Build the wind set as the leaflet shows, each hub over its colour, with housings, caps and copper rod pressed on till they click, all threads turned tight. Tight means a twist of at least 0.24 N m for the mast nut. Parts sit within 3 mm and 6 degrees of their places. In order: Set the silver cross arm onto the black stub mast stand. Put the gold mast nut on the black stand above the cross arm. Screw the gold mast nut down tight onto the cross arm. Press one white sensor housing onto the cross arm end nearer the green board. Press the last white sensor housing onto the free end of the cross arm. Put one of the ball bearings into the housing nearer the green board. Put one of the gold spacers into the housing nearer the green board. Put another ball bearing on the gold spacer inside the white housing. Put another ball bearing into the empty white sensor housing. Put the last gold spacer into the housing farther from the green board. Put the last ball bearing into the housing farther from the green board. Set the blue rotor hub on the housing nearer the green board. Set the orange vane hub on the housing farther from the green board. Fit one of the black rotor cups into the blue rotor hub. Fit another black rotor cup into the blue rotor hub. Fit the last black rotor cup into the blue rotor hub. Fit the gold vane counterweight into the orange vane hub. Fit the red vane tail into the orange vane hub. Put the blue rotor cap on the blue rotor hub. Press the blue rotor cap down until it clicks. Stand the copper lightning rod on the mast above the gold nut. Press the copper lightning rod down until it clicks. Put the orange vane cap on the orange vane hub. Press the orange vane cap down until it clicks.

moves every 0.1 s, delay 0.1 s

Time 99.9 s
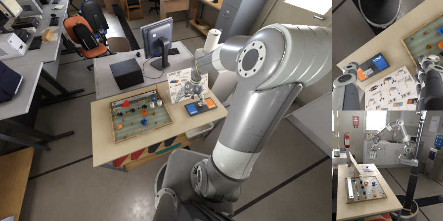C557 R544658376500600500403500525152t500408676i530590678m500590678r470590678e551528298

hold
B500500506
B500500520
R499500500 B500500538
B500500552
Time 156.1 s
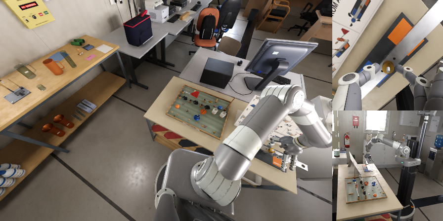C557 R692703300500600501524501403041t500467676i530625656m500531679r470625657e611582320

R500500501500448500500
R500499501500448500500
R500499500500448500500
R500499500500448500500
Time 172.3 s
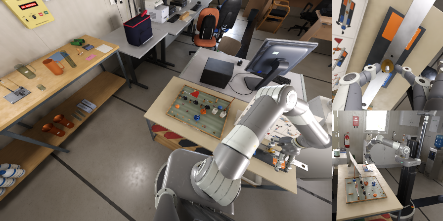C557 R691705299499600501491501400033t500470675i530624657m500527678r470625656e609586323

Rt500500501m500495500
Rm500499500
Rt500511496i500497503m500483493r500497503
Rt500523491i500494505m500467484r500493506
Rt500531486i500493506m500457476r500493506
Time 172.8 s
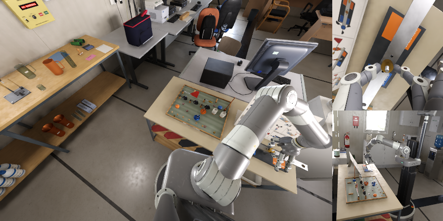C557 R691705299499600501491501400028t500471676i530624657m500523678r470625657e609586323

R500500500t500529487i500492506r500492506
Rt500530487i500492506m500456476r500492506
R500500500500500500500i500492506r500492506
Ri500492505r500492505
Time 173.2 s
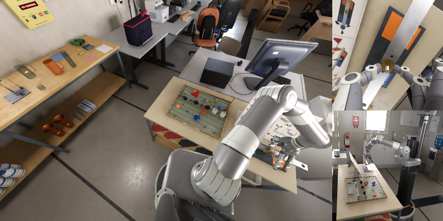C557 R691705299499600500491500400026t500473675i530615664m500522677r470615665e609586323

Ri500492505r500492505
Ri500492505r500492505
Ri500492505r500492505
R500499499i500492504r500493504
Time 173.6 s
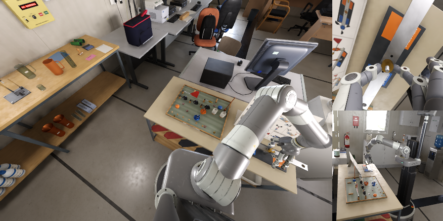C557 R691705299499600500490500400026t500473675i530606671m500522678r470606671e609586323

R500498499500500500500
R500498499500504500500i500495502
R500498499500508500500i500496502r500498500
R501498499500510500500
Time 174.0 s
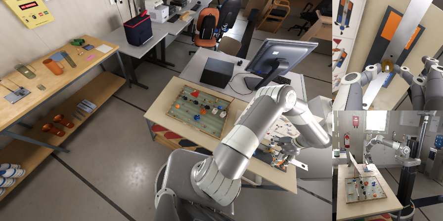C557 R690705299499600500487500401025t500473675i530597675m500521678r470599675e609586323

R501498499500510499500m500458476r500498501
R502498499500511499500r500497501
R502498499501512500500
R502498498501512500500
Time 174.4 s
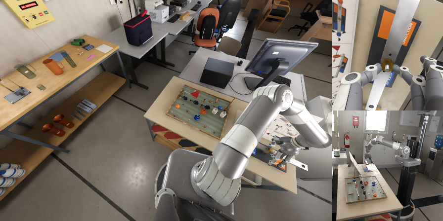C557 R690705299499600499473499404023t500474675i530595676m500520677r470597676e608588324

R503498498500511499500
R503498498500508499500
hold
hold
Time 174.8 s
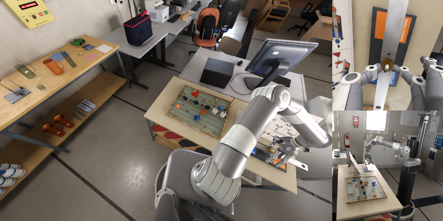C557 R690705300499600500461500408023t500474675i530594676m500520677r470594676e608589325

hold
hold
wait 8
R503498497500506500500
R503498497500510500500
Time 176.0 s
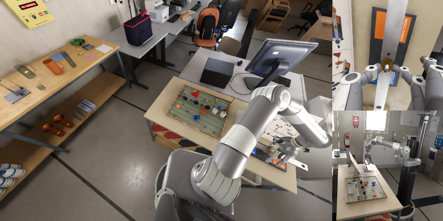C557 R690705300499600500461500408023t500474675i530594676m500520677r470594676e608589325

R503498497500512499500
R502498497500512499500
R503498496499512499500
R504498496499512499500
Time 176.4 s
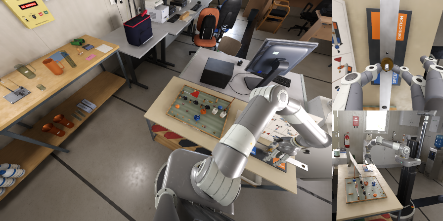C557 R690705300498600500449500414023t500474675i530594676m500520677r470594676e608590326

R504498495500512499500
R504498495501512499500
R504498495501509499500
R500500499500498500500
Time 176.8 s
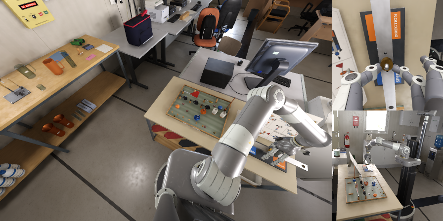C557 R690705300499600499437499422024t500474675i530594676m500521678r470594676e607592327

hold
hold
hold
hold
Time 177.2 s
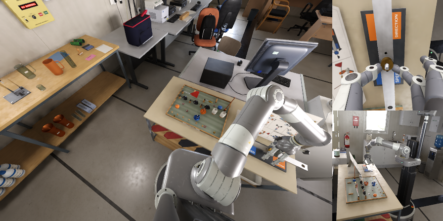C557 R689705301498600498440497420023t500474675i530594676m500521678r470594676e606592328

R500500500500500500500
hold
hold
hold
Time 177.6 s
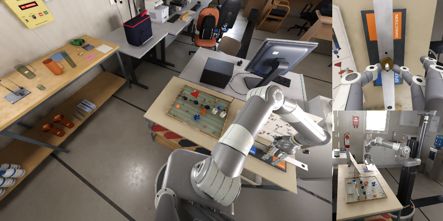C557 R689705301498600497441496419023t500475675i530594676m500521678r470594676e606592328

Rt500523491m500465482
Rt500509497m500486495
Rt500499500m500501500
Rt500498500m500502500
Rt500497500m500503500
Rt500496500m500505500
Rt500493500i500514493m500508500r500513493
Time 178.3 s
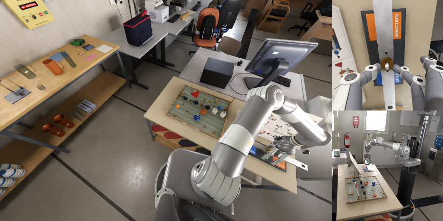C557 R689705301498600498441497420027t500472675i530594676m500523678r470594676e606592328

Rt500493501i500517491r500520489
Rt500497501i500517490
Rt500500501i500515489m500502500r500514491
Ri500514490r500512491
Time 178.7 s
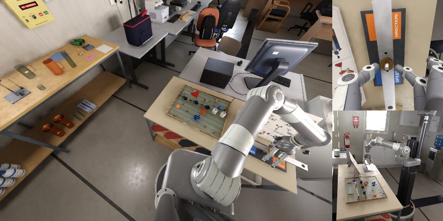C557 R689705301498600498440497420041t500466676i530610669m500530678r470611667e606592328

Ri500511492r500510492
R500500500500499500500
R500500499501488500500i500502498r500503497
R501500499502474500500
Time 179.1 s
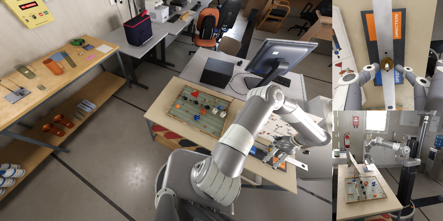C557 R689705301498600498441497419041t500467676i530624658m500531678r470623658e606592328

R501500499501467500500i500502498r500501499
R500499500501466500500i500505496
R500499500501478500500
Ri500503497
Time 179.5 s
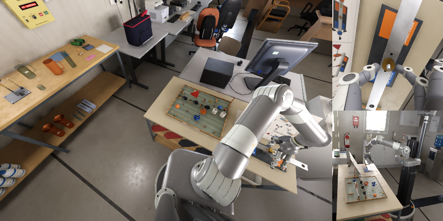C557 R690705300498600499482499402041t500467676i530622659m500531678r470624657e608586324

hold
hold
R504500498500500499500t500505500m500495500
R507500495
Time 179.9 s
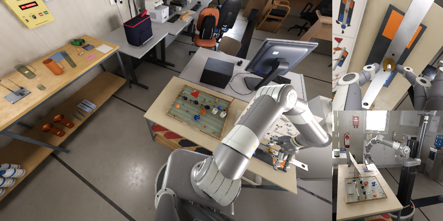C557 R690705300498600500489500401041t500467676i530625657m500531678r470625657e609585323

R505500496500500499500t500505500m500495500
Rt500505500m500495500
R500500500t500501500m500495500
Rt500506498i500499501m500492498r500499501
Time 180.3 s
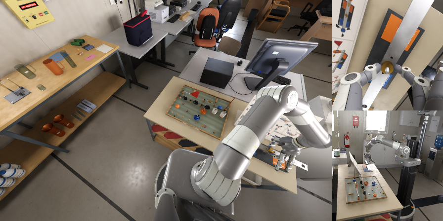C557 R692705299500600500489500401032t500471676i530625656m500526678r470625657e610585322

Rt500517494i500494505m500475490r500496504
Rt500529488i500493506m500461480r500493506
Rt500532486i500493506m500456476r500492506
Rt500532486i500492506m500455475r500492506
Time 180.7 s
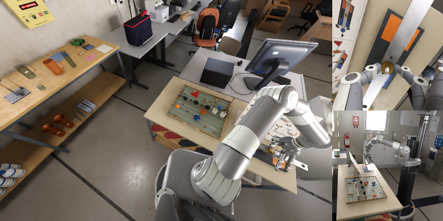C557 R692705299500600500489500401029t500472676i530621660m500524678r470621660e610586322

Ri500492506r500492506
Ri500492506r500492505
Ri500492505r500492505
Ri500492505r500492505
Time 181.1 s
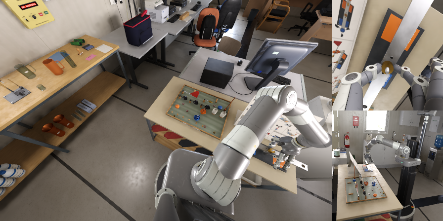C557 R692705299500600499489499401028t500473676i530612667m500524678r470611667e610586322

Ri500492505r500492505
Ri500492505r500492505
Rr500491504
R500498499
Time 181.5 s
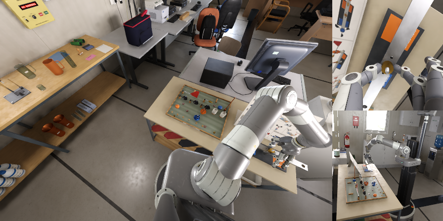C557 R692705299500600499489499401028t500473676i530603673m500524678r470602673e610586322

R500497499501501500500
R500497499501504500500
R500497499501508499500
R500497499501511499500
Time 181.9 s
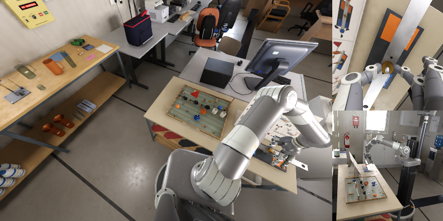C557 R692705299499600499486499401028t500473676i530599675m500524678r470595675e609586322

R500497499501511500500
R501497499500511500500
R501497499500511499500
R501497499501511499500
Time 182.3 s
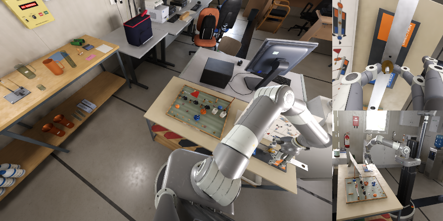C557 R691705299499600499470499404026t500473676i530599675m500522677r470595675e609588324

R502497498501511500500
R503497497500508500500
hold
hold
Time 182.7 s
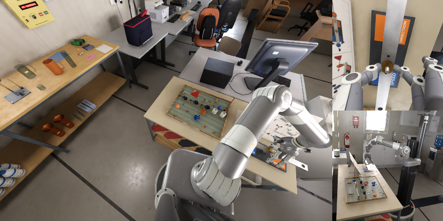C557 R691705299499600500458499409025t500474675i530599675m500522677r470595675e608589324

hold
hold
R501498498500504499500
R501498498500509499500
R501497498500510500500
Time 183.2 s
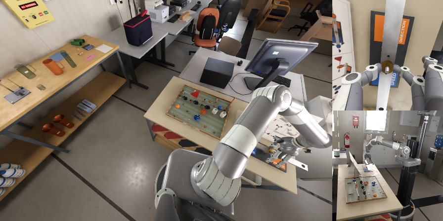C557 R691705299500600500455500411025t500474675i530599675m500522677r470595675e608589325

R501498499500510500500
R501498499500511500500e498507504
R500497499500511500500
R500498499500508500500
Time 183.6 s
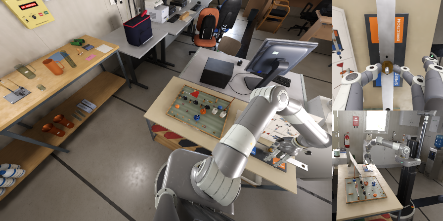C557 R692705299500600500443500418024t500474675i530599675m500522677r470595675e608591326

R500498499500506500500
R500498499500505500500
R500498499500505500500
R499498499500505500500
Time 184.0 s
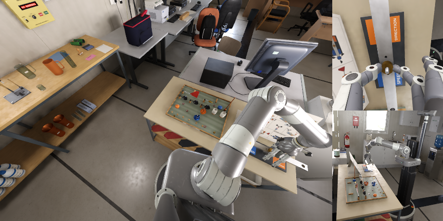C557 R692705299500600500437499423025t500474675i530599675m500522677r470595675e607592327

R499498500500505499500
hold
hold
R500500500500500500500
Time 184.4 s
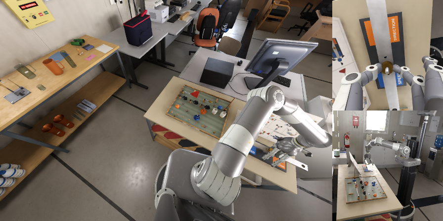C557 R692705299500600499434499425025t500474675i530599675m500522677r470595675e607593327

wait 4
Rt500523491m500466484r500499501
Rt500508498m500488496r500500501
Rt500499500m500501500r500500499
Rt500498500m500502500r500500499
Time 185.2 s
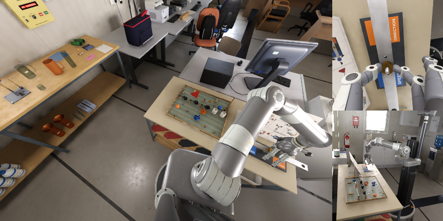C557 R692705299500600499435499424025t500474675i530599675m500522677r470595676e607593327

Rt500497500m500503500
Rt500496500m500503500r500501500
Rt500494500i500512492m500506500r500515493
Rt500496500i500515491r500517491
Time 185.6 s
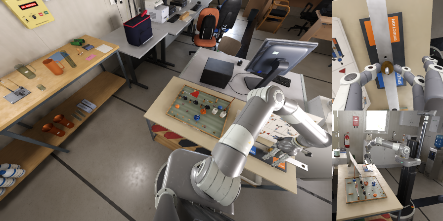C557 R692705299500600499434499425032t500470676i530599675m500526678r470595675e607593327

R499499500t500498500i500515490r500520488
Ri500514490r500516488
Ri500506495
Ri500507494r500508494
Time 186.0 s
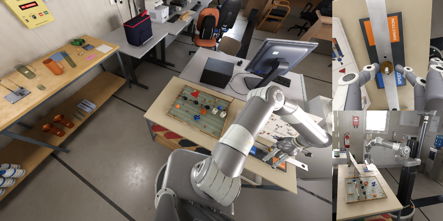C557 R692704299500600499434499425041t500467676i530614666m500531678r470616663e607593328

R500500500500497500500i500506495r500504497
R500500500500483500500i500506495r500502498
R501500500500468500500
R501500499500461501500r500501499
